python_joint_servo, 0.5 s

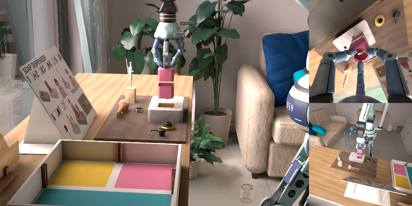R joints 20 29 93 4 50 -35, 493 -178 214, 1 1 -100, 98 21 1, 35, tips 0 -24 145, 23 13 146, -23 14 146. Torso joints 288. Base. Camera 874 1455 537, -19 -94 -27, -98 20 1
arm.servo_j([0.347, 0.514, 1.628, 0.069, 0.877, -0.604])
arm.gripper.move(0.035)
arm.move_thumb(0.000, -0.024, 0.145)
arm.move_index(0.023, 0.013, 0.146)
arm.move_middle(-0.023, 0.014, 0.146)
torso.move(0.288)
base.move(0.000, 0.000, 0.000)

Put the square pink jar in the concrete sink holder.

arm.servo_j([0.347, 0.536, 1.648, 0.074, 0.829, -0.607])
arm.gripper.move(0.020)
arm.move_thumb(0.000, 0.008, 0.127)
arm.move_index(-0.017, -0.010, 0.115)
arm.move_middle(0.017, -0.008, 0.116)
